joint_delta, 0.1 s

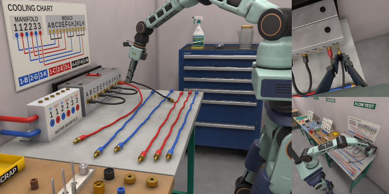R joints 38 64 20 60 -11 40 -24, 698 -313 75, 35 -1 -94, 0 -100 1, 16. Torso joints 433. Base. Camera 185 1081 398, 28 -92 -28, -96 -28 -3

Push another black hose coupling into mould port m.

R496506499488500507501484 B500500500
